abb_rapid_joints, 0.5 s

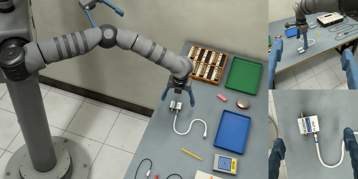R joints 98 -13 132 50 42 77 -114, 713 -265 884, 8 11 -99, 89 -46 2, 124. L joints 71 49 -57 143 73 -62 -136, 437 -9 1185, 50 -80 -34, -87 -45 -22, 124. Camera 243 -1366 2241, 15 66 -74, 98 -21 2
T_ROB_R: MoveAbsJ [98.3,-13.3,132.4,49.6,42.0,77.2,-113.9], vmax, fine, tool0;
T_ROB_R: g_MoveTo 124.0;
T_ROB_L: MoveAbsJ [71.3,48.8,-57.1,143.0,72.8,-61.8,-135.7], vmax, fine, tool0;
T_ROB_L: g_MoveTo 124.0;

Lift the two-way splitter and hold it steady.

T_ROB_R: MoveAbsJ [97.9,-12.9,133.1,47.8,42.3,79.1,-115.0], vmax, fine, tool0;
T_ROB_L: MoveAbsJ [71.3,48.9,-57.1,143.0,72.8,-61.8,-135.7], vmax, fine, tool0;
